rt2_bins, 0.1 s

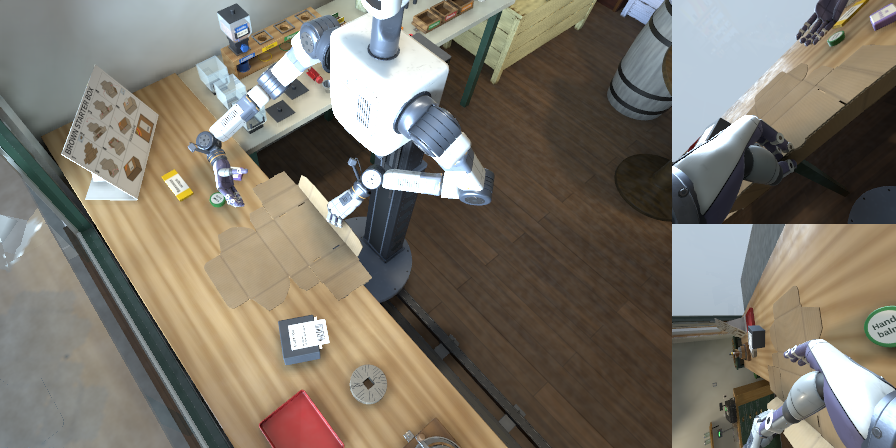R 419 -233 944, -33 92 21, 65 38 -66, 96, tips 15 -12 123, 21 104 125, 4 106 125, -13 107 122, -28 103 103. L 208 19 854, 14 -2 -99, -97 18 -14, 0, tips 19 -38 125, 28 -51 126, 4 -50 123, -12 -47 121, -27 -49 109. Base. Camera 759 661 2244, -33 -39 -86, -77 63 2

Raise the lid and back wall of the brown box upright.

0 134 125 129 144 146 119 1 128 128 128 128 128 128 128 128 128 128 128 128 128 128 128 128 128 128 128 128 128 254 128 128 128 128 128 128 128 128 128 128 128 128 128 128 128 128 128 128
